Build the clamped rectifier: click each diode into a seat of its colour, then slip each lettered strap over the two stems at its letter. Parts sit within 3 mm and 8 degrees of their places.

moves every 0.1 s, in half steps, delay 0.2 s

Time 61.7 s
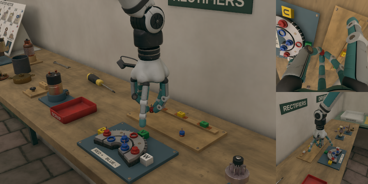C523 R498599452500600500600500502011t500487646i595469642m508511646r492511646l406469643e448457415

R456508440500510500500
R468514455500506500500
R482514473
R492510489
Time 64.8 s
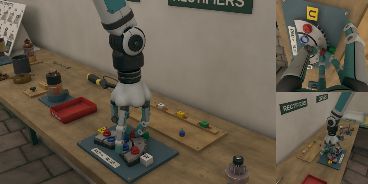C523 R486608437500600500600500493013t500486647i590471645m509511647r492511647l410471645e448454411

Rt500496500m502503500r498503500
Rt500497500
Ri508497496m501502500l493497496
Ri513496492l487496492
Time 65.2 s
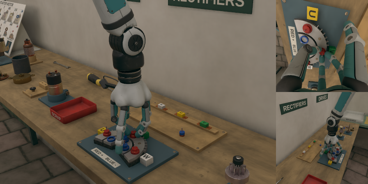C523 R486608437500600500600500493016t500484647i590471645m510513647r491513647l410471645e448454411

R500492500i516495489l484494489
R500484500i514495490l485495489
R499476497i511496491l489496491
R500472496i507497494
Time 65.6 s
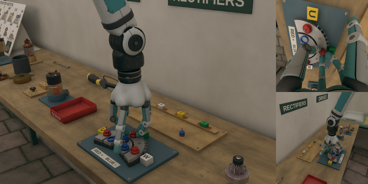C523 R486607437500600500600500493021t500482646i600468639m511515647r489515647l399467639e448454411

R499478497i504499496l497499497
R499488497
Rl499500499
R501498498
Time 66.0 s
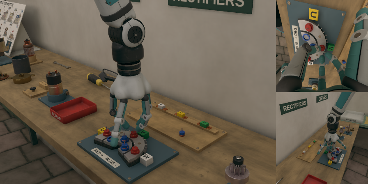C523 R486603437500600500600500493021t500482646i611464630m511515647r489515647l389464630e445451409

hold
hold
Rt500508501m495493500r505493500
hold
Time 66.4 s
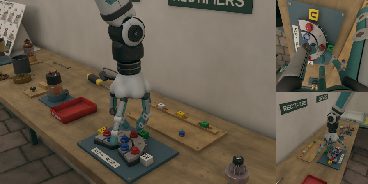C523 R486602437500600500600500493021t500482646i612464629m511515647r489515647l388464629e445451409

Rt500507500
hold
hold
Rr501499499
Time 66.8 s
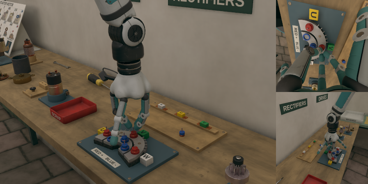C523 R486602437500600500600500493007t500489647i612464629m507510647r493510648l388464629e445451409

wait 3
R499510497
R499520497
R499524497
R499522497
R499522497
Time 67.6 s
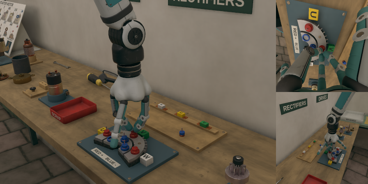C523 R486604437500600500600500493005t500490647i612464629m507508647r493508647l388464629e446452410

R499528497t500499500m498500499r503500499
Rt500497501r504500499
R501524498t500496502r505499499
R499508497t500496503m497500500r506499499
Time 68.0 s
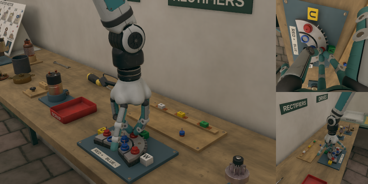C523 R486606437500600500600500493005t500491646i612464629m507508647r493508647l388464629e448454411

R499490497t500495505m496500501r507499499
R499474497
R499462497t500502499m499500499r500500499
R497468496
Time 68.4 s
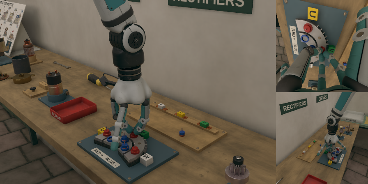C523 R486606437500600500600500493005t500490646i612464629m507508647r494508647l388464629e447453410

R497482496
R500492500
hold
hold
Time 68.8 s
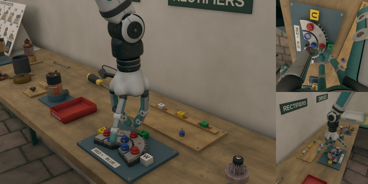C523 R486600436500600500600500493005t500490647i612464629m507508647r493508647l388464629e444449408

hold
R508496497t500496500m501502500r499503500
R520496501t500493500m503505500r497505500
R542498505t500490500m504507500r495507500
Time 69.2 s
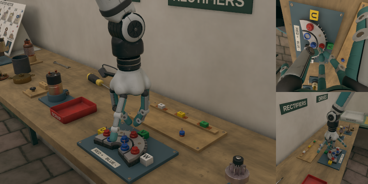C523 R487600437500600500600500493005t500490647i612464629m507509647r493509647l388464629e444449408

R563498509t500493500r496506500
R581498511
R593500515
R596506514m501501500
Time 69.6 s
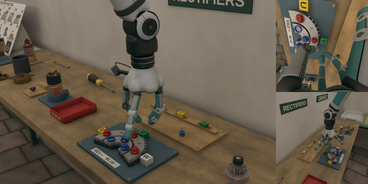C523 R495599438500600500600500493020t500481647i612464629m510514646r489514646l388464629e447452408

R588514512
R563522509
R538528505
R515522501
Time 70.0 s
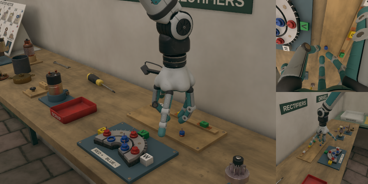C523 R515601442499600499600501493024t500480647i612464629m512516647r488516647l388464629e456462409

R503512499
hold
R498500499
hold
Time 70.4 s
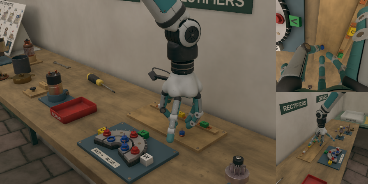C523 R520606442500600499600500493024t500480647i612464629m512516647r488516647l388464629e460468410

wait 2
R498508499
R500520500
R500526500
R498524499
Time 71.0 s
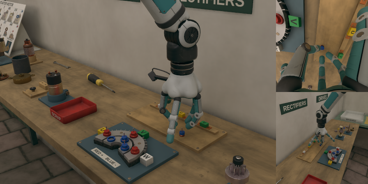C523 R520607442500600500600500493024t500480647i612464629m512516647r488516647l388464629e460468410

R496516498
R499512497
hold
hold
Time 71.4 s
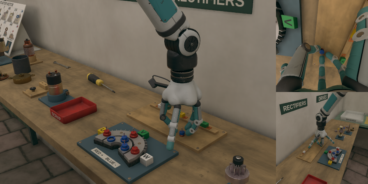C523 R520612443500600500600500493024t500480647i612464629m512516647r488516647l388464629e462472411

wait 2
Rt500502500m499499500r501499500
Rt500505500m497496500r503496500
Rt500505500
Rt500505500m497496500r503496500
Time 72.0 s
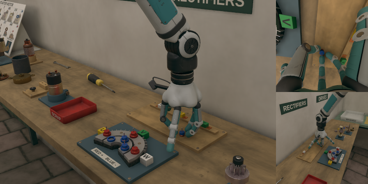C523 R520613443500600500600500493024t500481647i612464629m512516647r488516647l388464629e462472411

Rt500505500m497496500r503496500
Rt500505500m497496500r503496500
Rt500502499m499498499r501498499
Rt500505496i498500502m497496496r503496496l502500502
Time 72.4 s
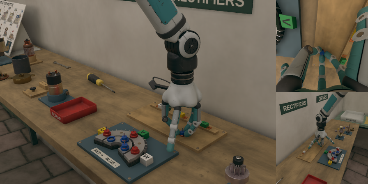C523 R520613443500600500600500493013t500486647i612464629m509512647r491512647l388464629e462472411

Rt500508494i496501504m495494495r505494495l506502505
Rt500509494i494502505
R498496499i494502505l506502505
R498488499t500508496i494502505r504494496l506502505
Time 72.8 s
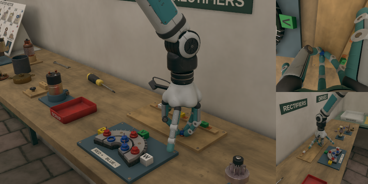C523 R520613443500600500600500493011t500487646i611464631m508511646r492511646l389464631e462472411

R496474498i494502505l506502505
R487456496500502500500i494502504l506502504
R470444492i494502504l506502504
R446446487500502500500i494502504m496494496l506502504
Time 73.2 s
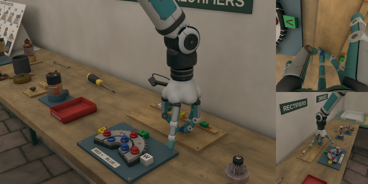C523 R520609443500600500600500492011t500487646i603466637m508511646r492511646l398467638e461470411

R421458483500504500500i493502504l507502504
R407474481500506500500i493502504
R401488480499506502500
R399496479499506502500i495502502l503501501
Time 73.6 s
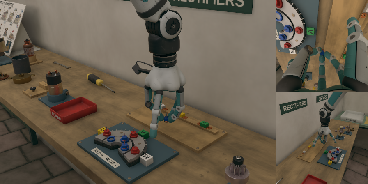C523 R507599440501600500599499490011t500487646i595469642m508511646r492511646l405469643e453458409

R399498479502506501500
R403502479502504501500i497501501l503501501
R411506481499504502500
R429512485
